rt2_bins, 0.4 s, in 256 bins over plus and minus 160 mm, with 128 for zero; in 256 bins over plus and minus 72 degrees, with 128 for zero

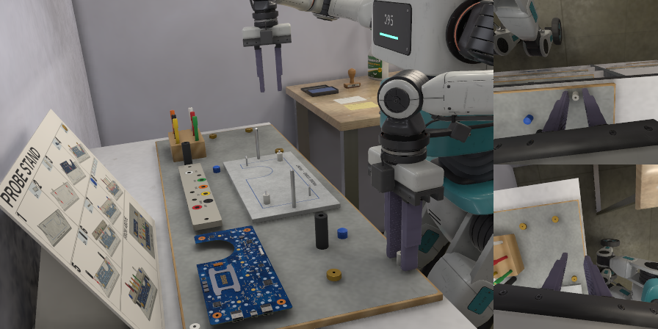R 352 -348 164, 0 0 -100, -98 18 0, 36. L 268 368 28, 0 0 -100, -17 99 0, 30. Base. Camera 550 1031 461, -7 -93 -35, -99 11 -9

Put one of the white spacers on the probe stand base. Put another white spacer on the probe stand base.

0 128 128 128 128 128 128 183 128 128 128 128 128 128 246 128 128 128
